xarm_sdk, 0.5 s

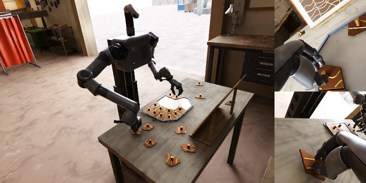R 373 -345 42, -4 7 -100, -50 86 8, 5, tips 16 34 123, 24 57 125, 6 54 124, -13 40 61. L 331 195 49, 7 1 -100, -97 -24 -7, 21, tips 16 -27 124, 25 -66 125, 6 -64 124, -13 -40 62. Base. Camera 1073 -907 802, -66 58 -47, 70 71 -10
right.set_servo_cartesian([373.3, -344.6, 41.7, 175.6, 0.1, -149.8])
right.set_gripper_position(42)
right.move_thumb(16.3, 34.2, 123.0)
right.move_index(24.4, 57.2, 124.5)
right.move_middle(5.6, 53.6, 123.6)
right.move_ring(-13.2, 40.3, 60.7)
left.set_servo_cartesian([331.4, 194.9, 49.1, -175.8, -0.2, -76.3])
left.set_gripper_position(190)
left.move_thumb(16.5, -27.1, 123.5)
left.move_index(25.2, -65.7, 124.8)
left.move_middle(5.6, -64.2, 124.4)
left.move_ring(-13.2, -40.4, 62.1)
base.move(0.0, 0.0, 0.0)

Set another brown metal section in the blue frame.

right.set_servo_cartesian([347.7, -241.4, 77.7, 175.6, 0.2, -137.5])
right.set_gripper_position(0)
right.move_thumb(18.4, 50.7, 117.6)
right.move_index(23.4, 46.1, 120.6)
right.move_middle(5.6, 46.9, 120.7)
right.move_ring(-13.2, 41.3, 57.2)
left.set_servo_cartesian([353.4, 215.8, 74.6, -175.8, -0.2, -80.6])
left.set_gripper_position(177)
left.move_thumb(17.0, -28.3, 123.5)
left.move_index(25.5, -65.6, 124.4)
left.move_middle(5.6, -64.6, 124.3)
left.move_ring(-13.1, -40.1, 66.6)
base.move(-0.1, 0.0, 0.0)
